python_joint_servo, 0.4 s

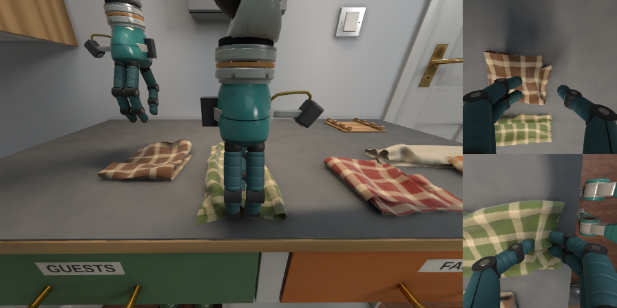R joints 114 42 -91 117 88 -73 -81, 377 -12 194, -1 1 -100, -100 0 1, 22, tips 0 -18 143, 12 21 145, -12 20 145. L joints 109 62 -79 90 -83 86 51, 560 188 278, 1 0 -100, 100 -3 1, 51, tips 0 35 146, 12 -34 147, -12 -34 146. Torso joints 406. Base. Head 0 25. Camera 191 0 345, 91 0 -42, 0 -100 0
right.servo_j([1.981, 0.727, -1.584, 2.036, 1.539, -1.278, -1.411])
right.gripper.move(0.022)
right.move_thumb(0.000, -0.018, 0.143)
right.move_index(0.012, 0.021, 0.145)
right.move_middle(-0.012, 0.020, 0.145)
left.servo_j([1.908, 1.073, -1.374, 1.565, -1.453, 1.506, 0.883])
left.gripper.move(0.051)
left.move_thumb(0.000, 0.035, 0.146)
left.move_index(0.012, -0.034, 0.147)
left.move_middle(-0.012, -0.034, 0.146)
torso.move(0.406)
base.move(0.000, 0.000, 0.000)
head.move(0.000, 0.436)

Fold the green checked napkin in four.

right.servo_j([1.979, 0.727, -1.583, 2.021, 1.542, -1.279, -1.428])
right.gripper.move(0.001)
right.move_thumb(0.000, -0.009, 0.142)
right.move_index(0.012, 0.011, 0.144)
right.move_middle(-0.012, 0.010, 0.144)
left.gripper.move(0.052)
